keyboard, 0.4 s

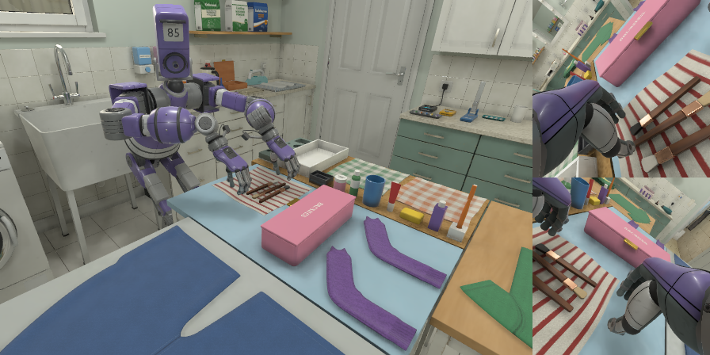R -79 473 878, 5 100 2, 79 -2 -61, 40, tips 15 19 125, 21 73 125, 4 75 125, -12 74 122. L 78 484 1001, 15 98 12, -72 2 69, 40, tips 15 -19 124, 21 -75 125, 4 -73 125, -12 -74 122. Base. Camera 542, 1 45 89, 100 -3 0

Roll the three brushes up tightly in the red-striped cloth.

R> d62 f15 s10 e5 j1 x7 thumb 0 -1 0 index 0 -2 0 middle 0 -2 0 ring 0 -3 0 L> d41 f6 w3 k8 j7 x8 thumb 0 -1 0 index 0 1 0 middle 0 2 0 ring 0 3 0
